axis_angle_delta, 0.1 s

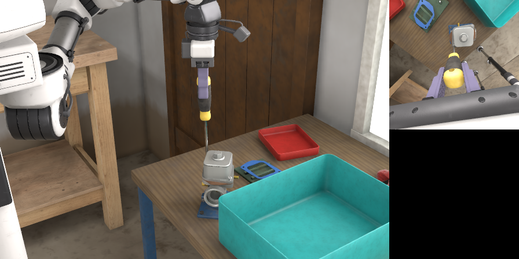R 589 -71 286, -1 1 -100, -55 -84 0, 31. Base. Camera 25 -997 758, 44 76 -47, 86 -52 -3

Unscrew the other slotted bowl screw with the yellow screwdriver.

position: -0.1 -0.3 0.0; rotation: 0.00 0.00 1.00 27.0; gripper: 0.0
base: 0.0 0.0 0.0
